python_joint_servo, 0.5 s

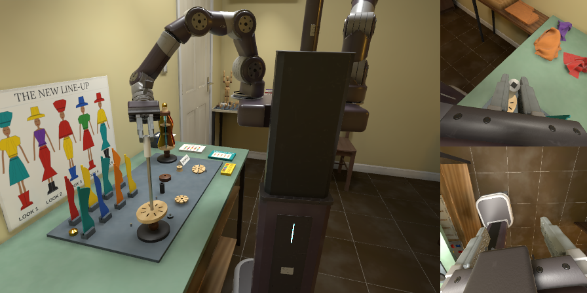R joints 21 8 24 128 0 19 -21, 303 -279 350, 0 0 -100, 0 -100 0, 94. L joints 115 16 61 65 115 -58 134, -268 487 362, -71 -29 -64, -37 93 0, 20. Torso joints 882. Base. Camera -1003 197 621, 93 8 -35, 10 -99 2
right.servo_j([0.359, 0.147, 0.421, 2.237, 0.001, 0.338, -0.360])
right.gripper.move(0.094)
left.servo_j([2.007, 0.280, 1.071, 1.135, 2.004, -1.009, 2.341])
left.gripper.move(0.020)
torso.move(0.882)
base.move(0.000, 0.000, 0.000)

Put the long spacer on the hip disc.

left.servo_j([2.010, 0.569, 1.131, 0.954, 1.888, -0.937, 2.534])
left.gripper.move(0.000)
